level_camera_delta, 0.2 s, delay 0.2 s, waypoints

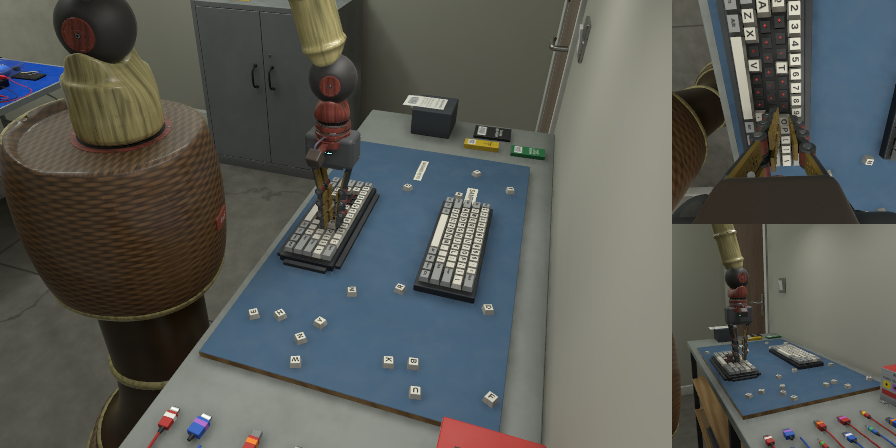R -6 589 878, 0 100 0, 94 0 -34, 14. Base. Camera 657, 0 57 82, 100 0 0

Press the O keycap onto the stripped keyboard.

R500506500500500500508 B501501500
